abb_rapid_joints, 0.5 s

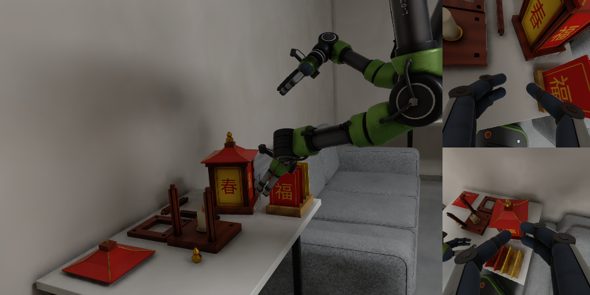R joints 0 14 104 64 -105 53, 593 -52 1219, 54 54 -64, 71 -71 0, 13, tips 0 -16 145, 12 14 146, -12 14 146. L joints 8 -17 93 65 -52 53, 473 174 936, 61 -3 -79, 21 -96 20, 30, tips 0 24 145, 12 -23 147, -12 -23 146. Torso joints 841. Base. Camera -333 986 1299, 77 -61 -19, -63 -77 -8
T_ROB_R: MoveAbsJ [-0.3,14.2,104.5,64.5,-105.5,52.9], vmax, fine, tool0;
T_ROB_R: g_MoveTo 13.0;
T_ROB_R: Set_thumb [0.0,-15.8,145.3];
T_ROB_R: Set_index [11.5,14.3,146.4];
T_ROB_R: Set_middle [-11.5,14.3,146.4];
T_ROB_L: MoveAbsJ [7.7,-17.3,93.4,64.9,-52.4,53.2], vmax, fine, tool0;
T_ROB_L: g_MoveTo 29.6;
T_ROB_L: Set_thumb [0.0,23.9,145.4];
T_ROB_L: Set_index [11.5,-23.1,146.7];
T_ROB_L: Set_middle [-11.5,-22.5,146.3];
Set_torso [841.3];
Set_base [0.0,0.0,0.0];

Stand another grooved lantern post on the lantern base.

T_ROB_R: g_MoveTo 13.2;
T_ROB_R: Set_thumb [0.0,-15.7,145.0];
T_ROB_R: Set_index [11.5,14.7,146.6];
T_ROB_R: Set_middle [-11.5,14.7,146.6];
T_ROB_L: MoveAbsJ [7.7,-17.3,93.5,64.9,-52.5,53.2], vmax, fine, tool0;
T_ROB_L: g_MoveTo 29.9;
T_ROB_L: Set_thumb [0.0,24.3,145.1];
T_ROB_L: Set_index [11.5,-23.0,146.2];
T_ROB_L: Set_middle [-11.5,-22.7,146.4];
Set_base [99.3,67.2,0.1];
